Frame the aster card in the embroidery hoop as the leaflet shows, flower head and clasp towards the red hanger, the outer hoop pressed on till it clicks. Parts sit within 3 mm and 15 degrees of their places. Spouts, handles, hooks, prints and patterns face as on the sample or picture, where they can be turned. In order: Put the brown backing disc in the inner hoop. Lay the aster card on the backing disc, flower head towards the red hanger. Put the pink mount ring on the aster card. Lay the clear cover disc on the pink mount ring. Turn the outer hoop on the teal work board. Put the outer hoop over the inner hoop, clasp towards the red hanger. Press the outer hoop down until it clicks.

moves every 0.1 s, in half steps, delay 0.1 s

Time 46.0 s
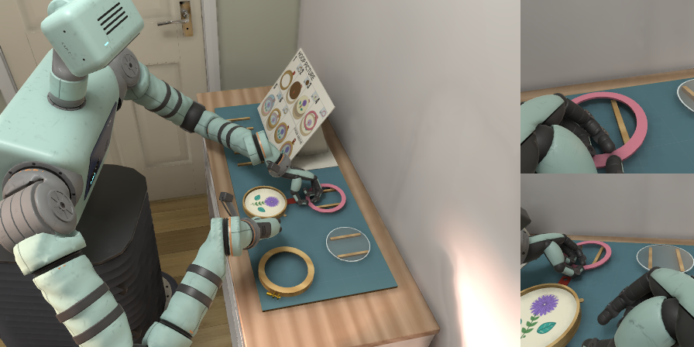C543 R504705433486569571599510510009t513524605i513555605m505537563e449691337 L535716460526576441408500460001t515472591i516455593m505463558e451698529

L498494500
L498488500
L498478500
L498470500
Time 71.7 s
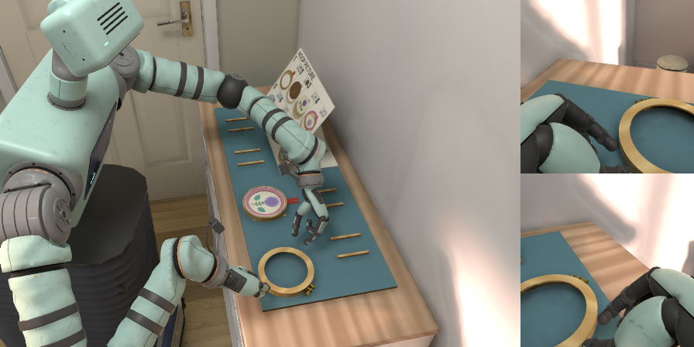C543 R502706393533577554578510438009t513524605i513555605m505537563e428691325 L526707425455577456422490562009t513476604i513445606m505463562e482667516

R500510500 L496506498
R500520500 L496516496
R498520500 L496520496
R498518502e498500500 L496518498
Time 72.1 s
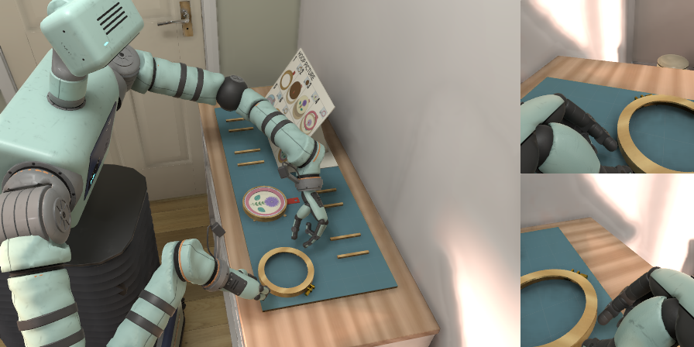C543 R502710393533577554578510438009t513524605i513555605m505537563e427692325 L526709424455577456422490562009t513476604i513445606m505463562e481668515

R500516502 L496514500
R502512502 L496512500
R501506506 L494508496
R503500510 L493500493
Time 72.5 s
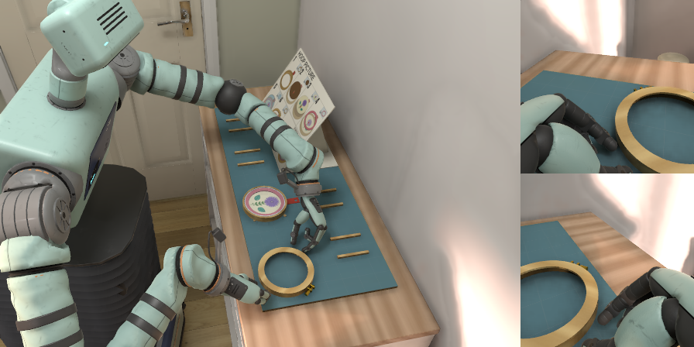C543 R502713394533577554578510438009t513524605i513555605m505537563e426692325 L526713423455577455422490562009t513476604i513445606m505463562e480671514

R505498508 L493496493
R503498506 L492496495e504496496
hold
hold
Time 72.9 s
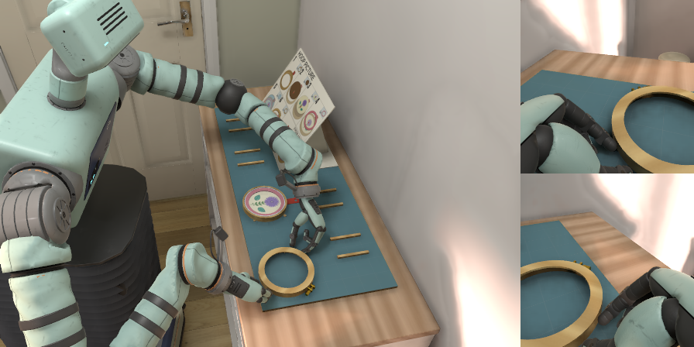C543 R503714394533577554578510438009t513524605i513555605m505537563e427693326 L525713423455578456421490561010t513476604i512445606m505463562e481670514

Ri500501501
hold
R501496506
R501494506502500500500 L492494495498502502500
R499490506504498498500 L492488495496502504500
R499480508506496495500 L490478501494498505500i501501499
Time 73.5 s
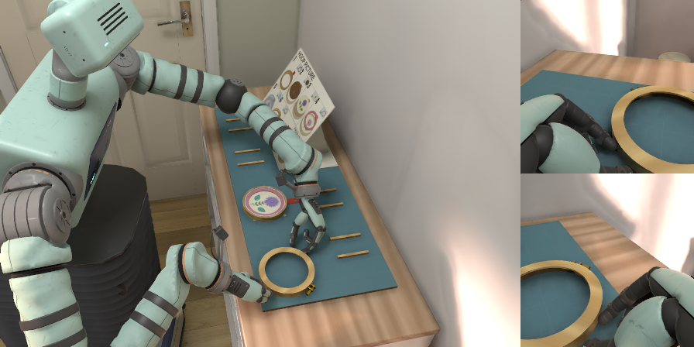C543 R503713394533577554577510438010t513524605i512556606m505537563e427693326 L525713423455577455421489561010t513476604i512444606m505463562e481670515

R499472512509494493500i501499500 L487472511492496505500
R500468522508488495500 L480470526492490505500
R499470532506480495500 L472472542492484505500
R500480544504472496500i501498500 L467480555494480503500
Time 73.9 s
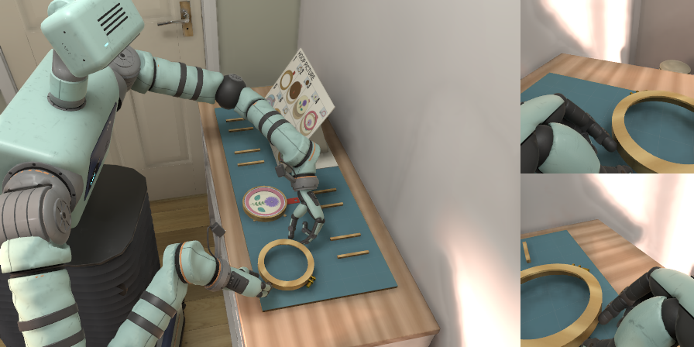C543 R503708397532573560582511443010t513524605i512556606m505537563e428691325 L523708427456573448418490556009t513476604i513446604m505463562e478668525

R502490552504468498500e536482501 L462490565498478502500i500499501
R503494556502466498500 L458496569498476502500
R503494558502464498500i501498499 L456498569498474502500i500498501
R503496562502464500500 L454496568500474502500
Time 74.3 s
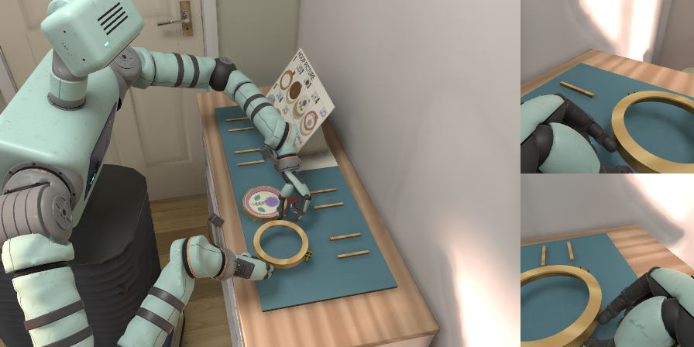C543 R503706408519572567593510464009t513524605i512555606m505537563e435688325 L516706442465572439409490540009t513476604i513446605m505463562e469665542

R505496563500464500500 L454496566500474500500
R505498565500464500500 L455498562498474500500i501498501
R504498567502464500500 L455498562498474500500
R504496567502464500500i501501501 L457498561500474502500
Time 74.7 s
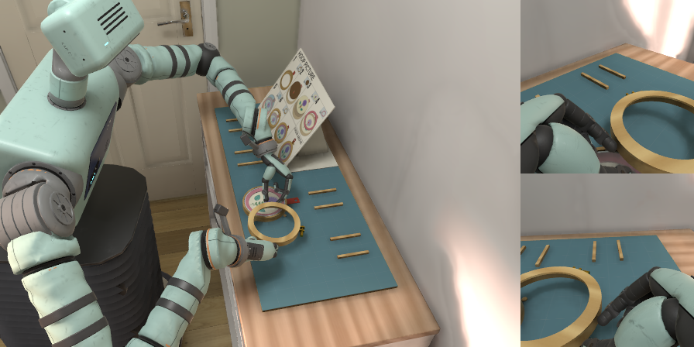C543 R504707421500572570599510489009t513524605i513554605m505537563e445686330 L508706457479572433403490520009t512476604i513446605m505463562e454663556

R504496569502464500500 L457498559500474502500i501498501
R506496569502464500500 L459498555498474500500
R505496565502468500500 L462498549498476500500i501497501
R500496550502476500500i501500500 L471498534500482500500
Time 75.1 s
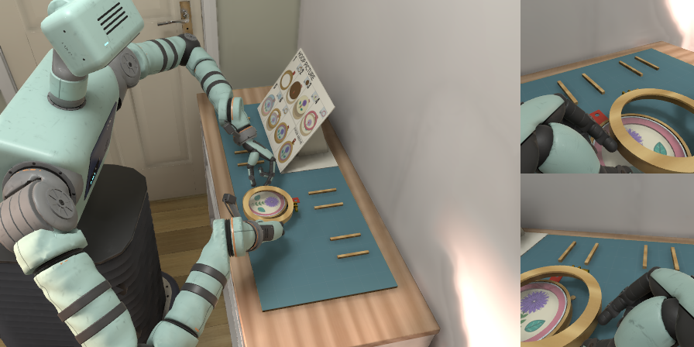C543 R506707434482571568598511514009t513524605i513555605m505537563e456684337 L500706471493571430401490500009t512476604i513446605m505463562e440661565

R499496534502484498500 L480498518500490500500
hold
R495496508500496500500
L498496496i500496501
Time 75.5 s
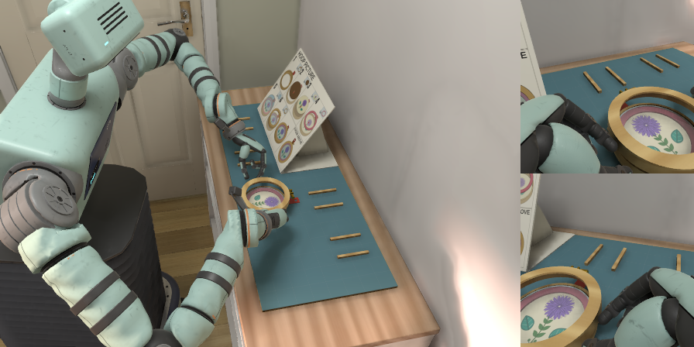C543 R506707439477571566597510523010t513524605i512556605m505537563e459683340 L497707476498572430401489493009t512476604i513446605m505463562e436660567

hold
R496496506502498500500
Ri502499500 Li501496501
hold
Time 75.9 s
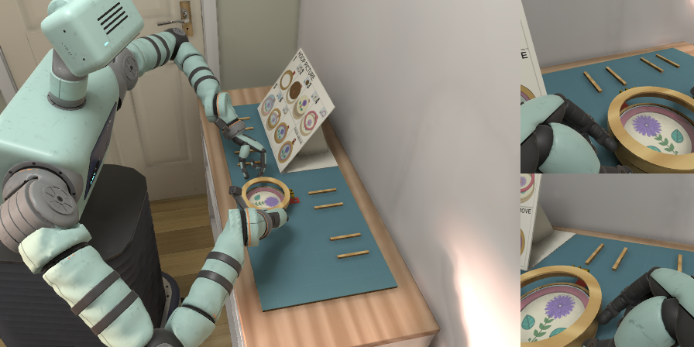C543 R506707440476572566597510524010t513524605i512556605m505537563e459683340 L497706476497572430401489493009t512476604i512445606m505463562e436660567

R494500503 L499500494
R492504505 L499504494500500498500i501497500
R494508505 L499508494
R496510506502498498500 L499510494
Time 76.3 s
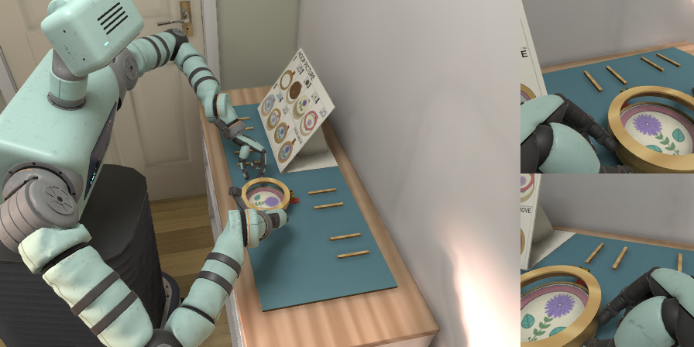C543 R506708440476572566597510524009t513524605i513555605m505537563e459683340 L497708476498572431401490492010t512476604i513445605m505463562e436661567

R496510504i501500501 L499508494
R494508503 L497506492
R494508505i500500501 L497508494
R494508505 L499508494
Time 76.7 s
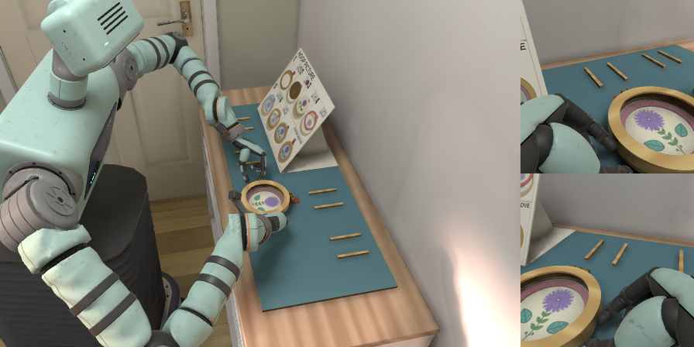C543 R506710439477572566597509524009t513524605i513555606m505537563e458685340 L497710476498572431401490492010t513476604i513445605m505463562e435663566

R496508506 L499508494
R496506506i501500500 L499506494
R494504505 L499502494
hold
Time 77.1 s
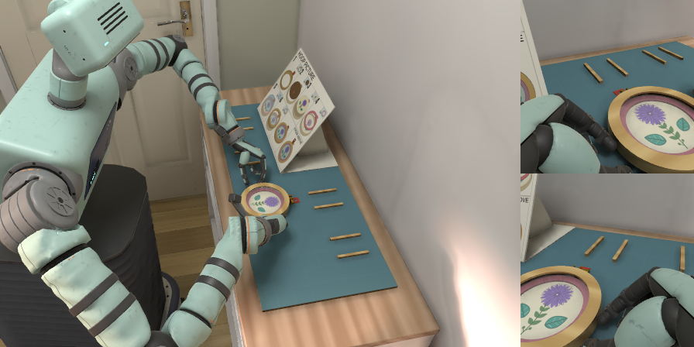C543 R506712440477572566597509524009t513524605i512555606m505537563e457686340 L497712476498572431401490492010t513476604i513445605m505463562e435665566

hold
R496496500i501500500 L496498500
R499496494 L496496504i501498501
R499492492500500504500i501500499 L495490508498500502500
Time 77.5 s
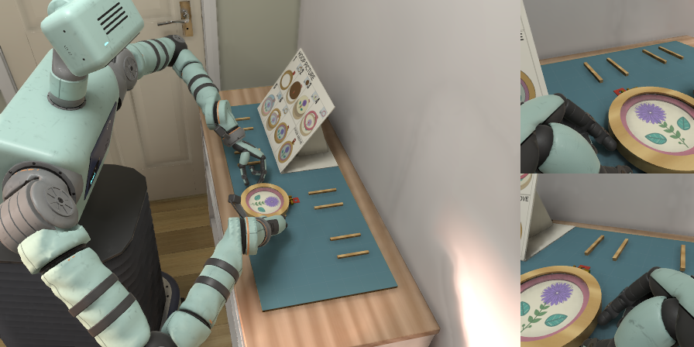C543 R506712439476571566597509524009t513524605i513555606m505537563e457685340 L497712476498572430401490493010t513476604i513443606m505463562e434664566

R499486492i500500499 L495484508498500504500i499501500
R498478496500500502500i499501500 L496480504i499502499
R498476498 L496478498
R498480506 L501480492
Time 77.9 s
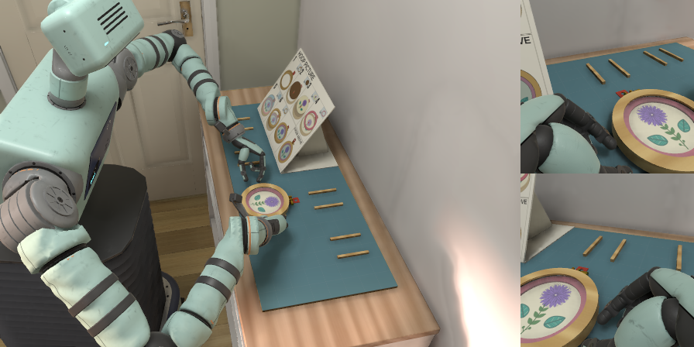C543 R506709438475571566596512524009t513524605i513555605m505537563e458683339 L496709477497571430401488493010t512476604i513444605m505463562e434660567

R495486514 L503486484i500501500
R492494519 L504494478
R492500519 L502498478
R495504514 L501502486
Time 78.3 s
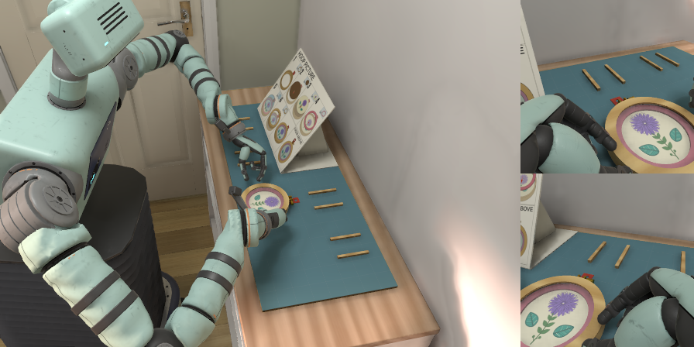C543 R505708442475571566596512524009t513524605i513556606m505537563e460684342 L497708474497571430401488493010t512477604i513445605m505463562e437663565

R498506504 L498506496
R498506500 L498508500
R498506500 L498508500
R496510500 L498510500
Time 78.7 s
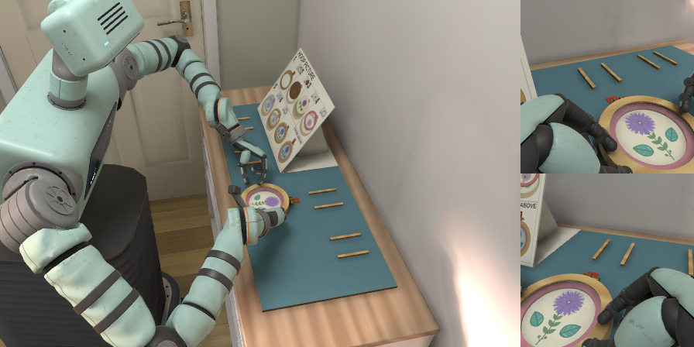C543 R505709443475571566596511524009t513524605i513555605m505537563e459685342 L498709473497571429401489493009t512477604i513445605m505463562e437665565

R496512500 L498512498
R498512500i499500500 L498512498
Li498498501
hold
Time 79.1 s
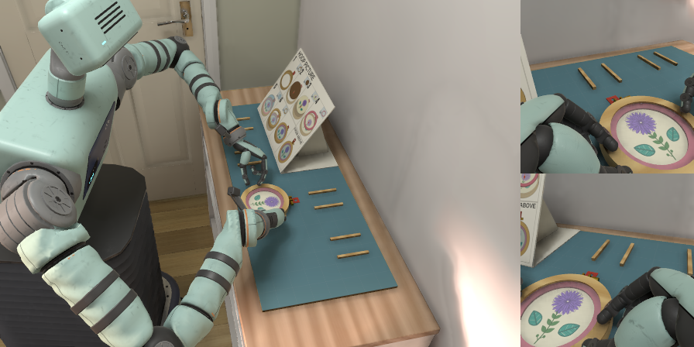C543 R505710443476571566597510524009t513524605i514555605m505537563e459685342 L498710473498571429401490493009t512477604i514446605m505463562e437666565

hold
R496502500i498501500 L496502498i497497501
R496494500 L496496498i497496501
R496490500i498500500 L496492498
R496488498i498500500 L498490500
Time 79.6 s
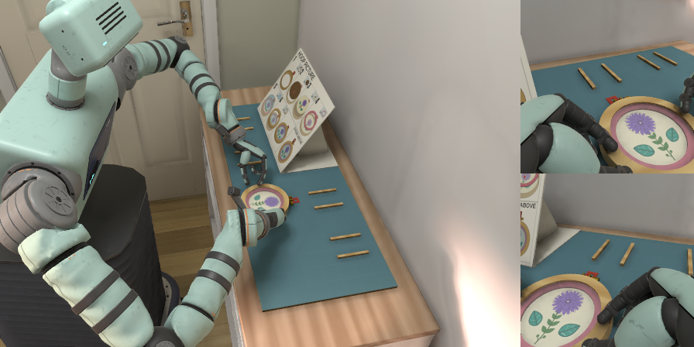C543 R505709443475571566596511524009t513524605i513555605m505537563e459685342 L498709473497571429401489493009t512476604i513446605m505463562e437665565

R499486490i499500500 L495488510i498497500
R504490480i500499500 L491490517i499500500e495470510
R504498478 L490498519i500501499e493474509
R502506482 L494504518i500502499e492488505
